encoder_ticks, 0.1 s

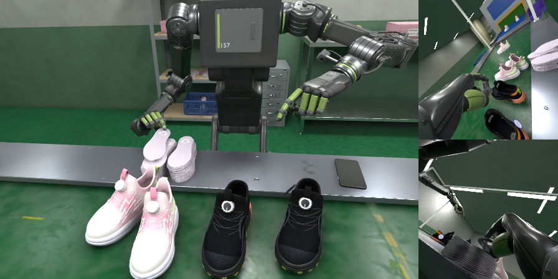R joints -32 8 29 89 142 -88 -118, 249 -262 73, 71 67 -21, 15 14 98, 0, tips 15 40 123, 17 54 125, 7 46 62, -10 42 56, -22 41 51. L joints 54 61 -54 108 93 -43 -21, 500 173 227, 20 -28 -94, -54 77 -34, 0, tips 33 -78 95, 29 -110 122, 5 -40 64, -10 -38 59, -22 -38 54. Torso joints 442. Camera 1147 40 513, -88 -13 -46, -13 99 -3
1686,2139,2381,3061,3666,1045,703,0,15,40,123,17,54,125,7,46,62,-10,42,56,-22,41,51,2663,2744,1435,3278,3101,1554,1813,0,33,-78,95,29,-110,122,5,-40,64,-10,-38,59,-22,-38,54,442

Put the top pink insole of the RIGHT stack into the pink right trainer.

1716,2137,2371,3004,3711,973,690,0,16,48,120,18,44,121,7,45,62,-10,42,56,-21,40,52,2664,2744,1435,3278,3102,1554,1813,0,33,-79,95,29,-110,122,6,-41,64,-10,-38,59,-21,-38,54,442
